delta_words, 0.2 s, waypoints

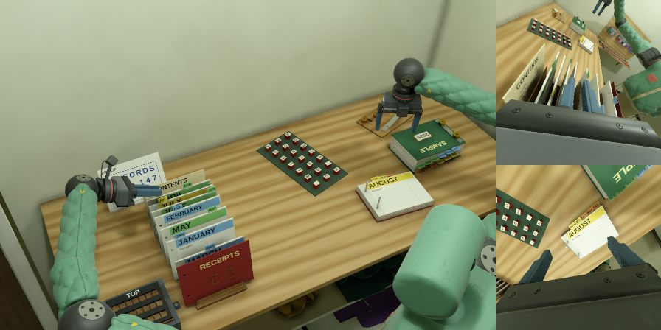R 467 1130 1330, 0 100 0, 100 0 -9, 102. L -271 1147 1071, 89 33 30, 41 -34 -85, 15. Base. Camera 1388, 0 70 72, 100 1 0

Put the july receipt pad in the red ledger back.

R right 0 L left 41 down 35 near 10 tipaway 4 tipleft 2 B500500500
